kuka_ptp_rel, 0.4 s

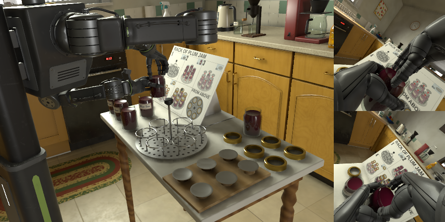R joints 88 35 -97 124 47 -80 87, 466 -49 215, -1 0 -100, 99 13 -1, 54, tips 13 8 105, 18 74 105, 3 75 105, -10 68 102, -24 69 92. L joints 18 17 -66 111 -51 -62 156, 478 -60 176, 66 -73 -17, -74 -67 -2, 58, tips 14 1 105, 17 -70 105, 3 -70 105, -11 -72 102, -24 -73 91. Torso joints 731. Base. Camera -354 -848 532, 68 62 -39, 65 -75 -7

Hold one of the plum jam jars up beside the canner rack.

R: PTP_REL {A1 5.97, A2 0.23, A3 -1.14, A4 0.84, A5 5.16, A6 0.66, A7 0.50}
R: GRIP(60.0)
R: SET_thumb({thumb_x 0.9, thumb_y -4.3, thumb_z 0.0})
R: SET_index({index_x 0.0, index_y 4.6, index_z 0.1})
R: SET_middle({middle_x 0.0, middle_y 4.4, middle_z 0.3})
R: SET_ring({ring_x -0.2, ring_y 4.8, ring_z 0.1})
R: SET_little({little_x 0.9, little_y 2.1, little_z 0.0})
L: PTP_REL {A1 0.22, A2 0.35, A3 -0.03, A4 0.38, A5 0.37, A6 0.31, A7 -0.30}
L: GRIP(43.4)
L: SET_thumb({thumb_x -1.6, thumb_y -0.1, thumb_z 0.0})
SET_torso({t1 -1.2})
